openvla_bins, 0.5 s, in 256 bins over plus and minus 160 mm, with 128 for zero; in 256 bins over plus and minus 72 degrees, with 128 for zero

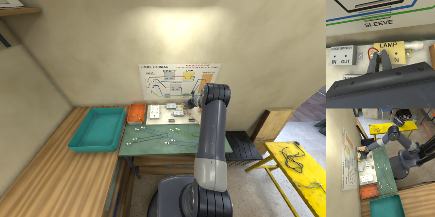R 207 -35 985, -15 8 98, 97 -17 17, 10. Base. Head 0 45. Camera 728, 0 -71 -71

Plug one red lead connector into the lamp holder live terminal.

128 129 129 128 128 129 56 128 128 128 128 128
